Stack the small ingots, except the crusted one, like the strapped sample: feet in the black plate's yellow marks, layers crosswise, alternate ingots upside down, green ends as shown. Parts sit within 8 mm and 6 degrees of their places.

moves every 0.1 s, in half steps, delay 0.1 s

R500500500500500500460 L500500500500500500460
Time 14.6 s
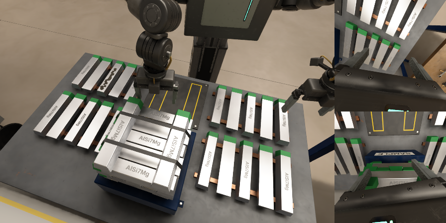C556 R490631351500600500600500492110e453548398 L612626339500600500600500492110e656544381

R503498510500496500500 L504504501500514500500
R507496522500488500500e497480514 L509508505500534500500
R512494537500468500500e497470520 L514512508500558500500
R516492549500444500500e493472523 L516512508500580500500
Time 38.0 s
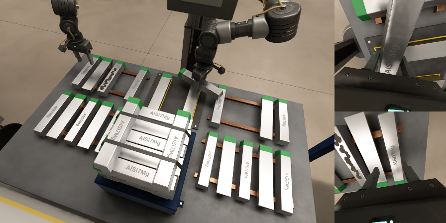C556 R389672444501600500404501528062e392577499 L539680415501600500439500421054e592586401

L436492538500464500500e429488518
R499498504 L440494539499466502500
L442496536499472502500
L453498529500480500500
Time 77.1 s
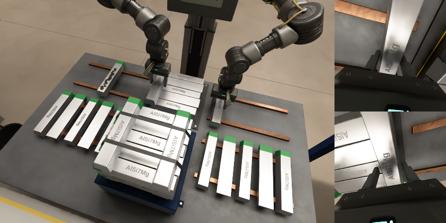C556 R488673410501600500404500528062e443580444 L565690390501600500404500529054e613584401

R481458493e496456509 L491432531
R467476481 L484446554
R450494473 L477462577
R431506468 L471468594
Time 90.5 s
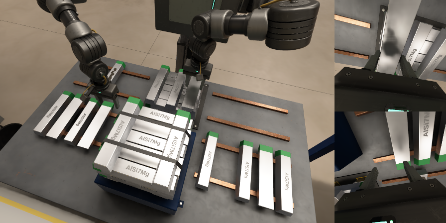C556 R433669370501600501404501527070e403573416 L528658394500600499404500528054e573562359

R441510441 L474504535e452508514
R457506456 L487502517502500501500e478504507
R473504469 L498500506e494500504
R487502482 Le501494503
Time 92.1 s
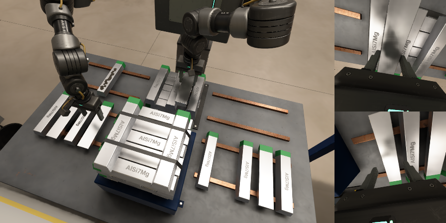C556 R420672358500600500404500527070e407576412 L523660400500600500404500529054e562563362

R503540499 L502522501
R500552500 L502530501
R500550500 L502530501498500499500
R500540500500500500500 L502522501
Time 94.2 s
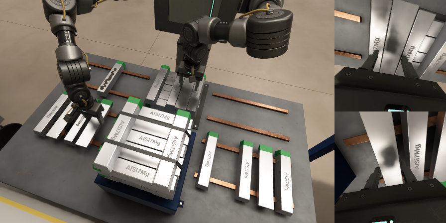C556 R420679358501600500404500527054e407581411 L525665396500600500404500529062e565568359

R542444548e479458526 L557506417e594498482
R556456566e476464529 L560506409
R565460582e479468528 L561508406
R574458588e484472524 L563506406
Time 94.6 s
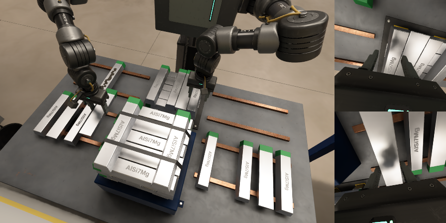C556 R428668366500600500404500527054e403573416 L536666380500600500404500529062e584568356

R582460584e495474513 L563506406
R588466578e509476499 L563506406
R593470571503502499500e523476485 L563508406
R597476566e538478472 L561508406
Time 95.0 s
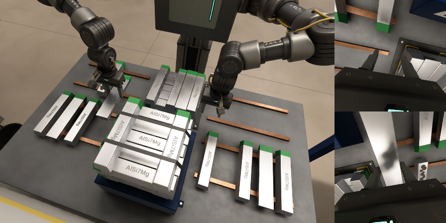C556 R444662383500600499404500527054e401568419 L548667360500600500404500529062e603569356

R604478559e556478459 L562506404
R608482554e568482451 L561506406
R613486547e583488444 L561506406
R615492541500500500500e597490441 L561508406
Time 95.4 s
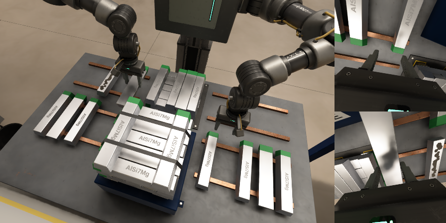C556 R464658395500600500404500528054e411564412 L561669340500600500404500529062e613571357

R615494535e607492442 L561508407
R613496534e612492448 L560508409
R598496529e600496461 L551504421
R580500526e586500470 L542504435e491524496
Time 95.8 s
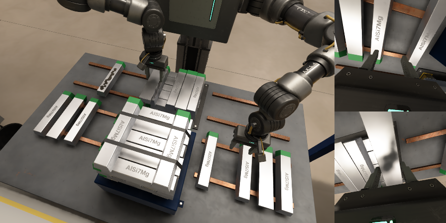C556 R487658403500600500404500529054e433563400 L574670320500600501404500529062e615573357

R553502518e558502483 L527502457e493524495
R530504511e536506490 L516500476
R511502504e514502497 L504498489
Re502498501
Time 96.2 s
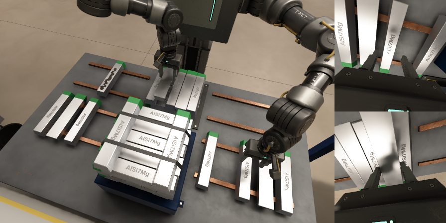C556 R500659406500600500404500528054e446564395 L581671310500600500404500529062e613577356

R499494502
hold
hold
R502498501 L500508500
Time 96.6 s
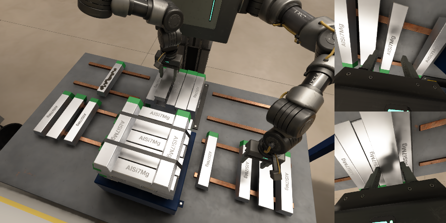C556 R500660407500600500404500528054e447564395 L580671310500600500404500529062e613577356

R499504502 L499520502
R499514502 L499542502
R499522502 L499558502
R502526501 L502570501
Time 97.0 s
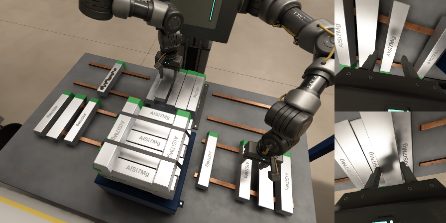C556 R500662407500600500404500528054e447566394 L580676310500600500404500529062e613580356

R502526501e505522493 L502570501
R499518502e501514496 L502558501
R499508502e501508498 L501540503
R499500502e500504500 L499522502
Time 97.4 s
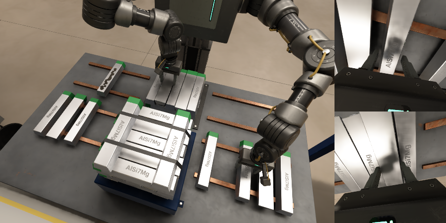C556 R500668407500600500404500528054e448572393 L581689310500600500404500529062e610589355

R501498503e498500499 L500510500
Re500498500 L502504501501500498500
hold
hold
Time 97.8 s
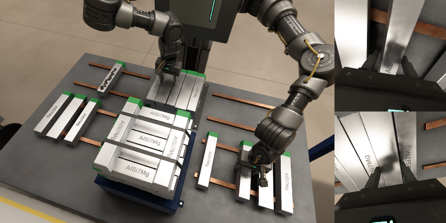C556 R500669407500600500404500528054e448573393 L581693310500600500404500529062e609591354

R500496500
hold
R500502500500502500510 L499498502498500499460
R500502500500502500508 L499500502500500500460
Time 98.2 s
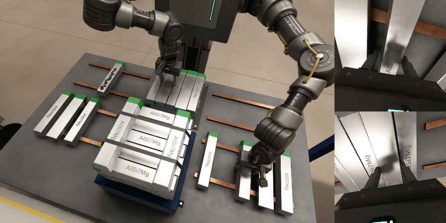C556 R500669407500600500404500528054e448573393 L581693310501600500404501529062e609591354

L500500500500500500460
R499502502501500498500 L500500500500500500490
R499498502 L500496500500500500490
R497488501 L500488500500500500490
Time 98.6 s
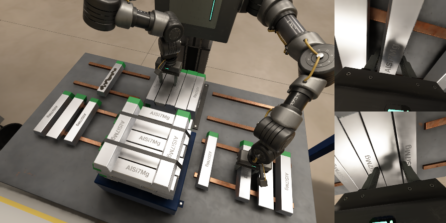C556 R500669407500600500404500529062e448573393 L581693310501600500404501529054e609591354

R488478498 L500472500
R474472495e475470514 L498448499
R453480493e454476519 L493434508
R430492488 L486426520
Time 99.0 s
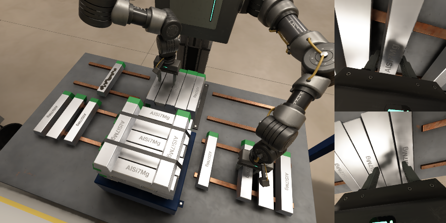C556 R498666406501600500404500529062e444569394 L581689309501600500404501529054e610588355

R408502482 L476436540500494500500
R398506476 L463452563500484500500
R394506475 L454466581500476500500
R391506476 L452466589500468500500
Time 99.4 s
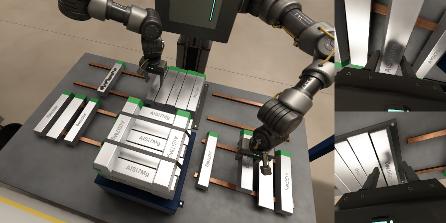C556 R481665402501600501404501529062e426569401 L576678317501600500403501523054e615581356

R391504478e410502562 L452466593502464501500
R389506477 L451466595502462501500
R392506474 L449468594500462500500e492488499
R392506474 L448468594500462500500e475474497
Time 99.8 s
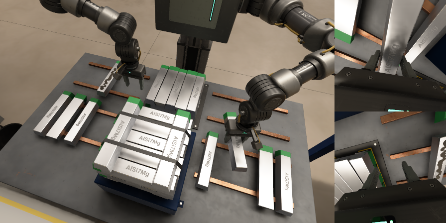C556 R459666396501600501404501529062e406570414 L567672335501600500400501498054e618578357

R390506475499498502500 L447470595502462501500e463462497
R393506477 L448470594502462501500e455468496
R393506477 L449474594502462501500e448478495
R394504475 L449478594502462501500e440486494
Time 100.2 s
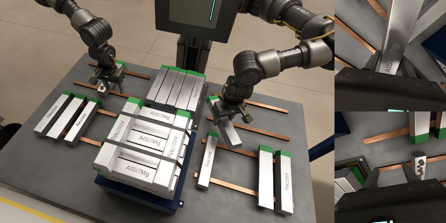C556 R436668391501600501404501528062e394572426 L556667354501600499405500470054e611573356

R392504474 L449482596502462501500e424476497
R392504474 L448482598500462500500e412462501
R391506476 L447484600500462500500e402466506
R393506477 L447488600503462499500e399484507
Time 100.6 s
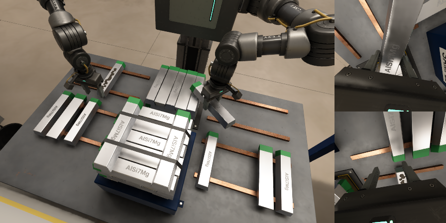C556 R414669385501600501404501528062e388573434 L546664373500600499417500444054e597568355

R394506475 L448492598502464501500e393492513
R393506472 L450496599502462501500e389492518
R393506472e502522490 L451496597502462501500e384492529
R394506475 L448494598502462501500e381492538
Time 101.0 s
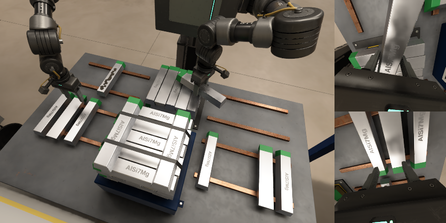C556 R392671380501600501404501528062e387575435 L535663393501600499436500423054e575566357

R405506479 L448494598500464500500e380494547
R420504480 L450494599500462500500e381494555
R440502484 L455496590500468500500e395494557
R462500488 L462498578502476501500e414498557
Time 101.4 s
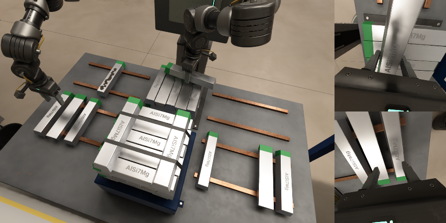C556 R372672376501600501404501528062e390580430 L525663413501600499460500408054e549565367

R481500493 L471502560502486501500e439504543
L482504536e461506530
R500500500e497506503 L492504521e480506514
Le493502506
